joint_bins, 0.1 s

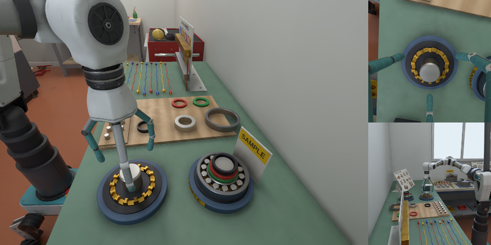R joints 128 59 -120 115 104 -82 63, 545 -307 947, 0 0 -100, 98 -20 0, 122, tips 0 -67 200, 59 34 200, -58 34 199. Torso joints 285. Base. Camera 657 -576 1270, 5 80 -60, 100 -4 3

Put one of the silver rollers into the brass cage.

129 125 130 133 130 129 139 150 128 132 128 125 126 128 131 127 128 128 128 128 128
